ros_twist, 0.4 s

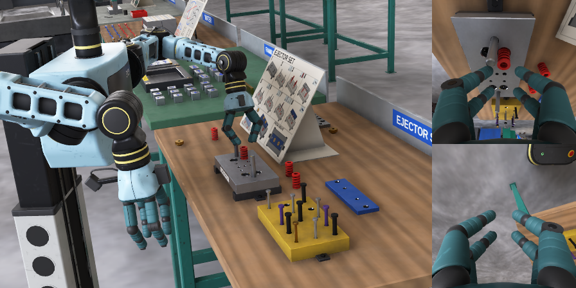R 270 -451 1020, 14 0 -99, 0 100 0, 22, tips 19 -19 131, 19 19 131, -19 19 131, -19 -20 131. L 373 272 931, 12 -32 -94, 93 36 0, 30, tips 19 23 131, 19 -23 131, -19 -23 131, -19 23 131. Base. Camera 521 -1387 1521, -13 93 -34, 99 11 -8

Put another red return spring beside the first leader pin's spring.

right_twist: {linear: {x: 0.000, y: 0.000, z: 0.000}, angular: {x: 0.00, y: 0.00, z: 0.00}}
right_gripper: {position: 0.022}
right_thumb: {thumb_x: 0.000, thumb_y: 0.000, thumb_z: 0.000}
right_index: {index_x: 0.000, index_y: 0.000, index_z: 0.000}
right_middle: {middle_x: 0.000, middle_y: 0.000, middle_z: 0.000}
right_ring: {ring_x: 0.000, ring_y: 0.000, ring_z: 0.000}
left_twist: {linear: {x: -0.072, y: 0.188, z: 0.060}, angular: {x: 0.01, y: 0.00, z: 0.21}}
left_gripper: {position: 0.030}
left_thumb: {thumb_x: 0.000, thumb_y: 0.000, thumb_z: 0.000}
left_index: {index_x: 0.000, index_y: 0.000, index_z: 0.000}
left_middle: {middle_x: 0.000, middle_y: 0.000, middle_z: 0.000}
left_ring: {ring_x: 0.000, ring_y: 0.000, ring_z: 0.000}
cmd_vel: {linear: {x: 0.000, y: 0.000}, angular: {z: 0.000}}
